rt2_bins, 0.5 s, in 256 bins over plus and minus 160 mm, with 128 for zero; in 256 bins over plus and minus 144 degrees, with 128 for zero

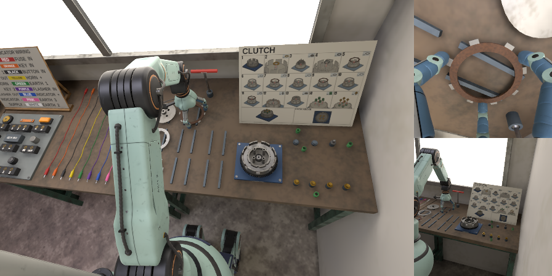R 545 82 14, 0 0 -100, 100 -1 0, 109, tips 0 -62 147, 55 31 147, -55 31 146. Base. Camera 21 -212 810, 45 23 -87, 15 -97 -18

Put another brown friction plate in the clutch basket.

0 123 120 150 128 128 128 88 128 130 128 127 127 128 129 127 128 128 128 128
